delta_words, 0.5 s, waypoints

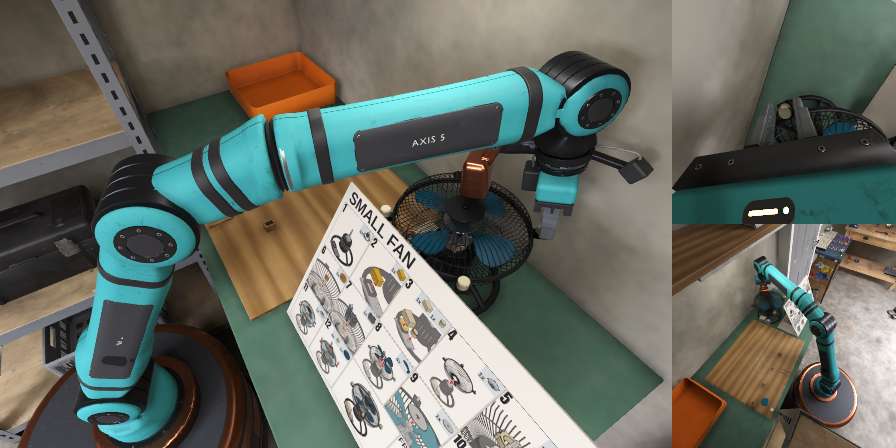R 325 459 395, 19 98 -9, -45 0 -89, 26. Base. Camera 637, -3 74 67, 100 5 0

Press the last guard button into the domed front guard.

R left 11 up 25 away 3 cw 2 open 1 B500500500
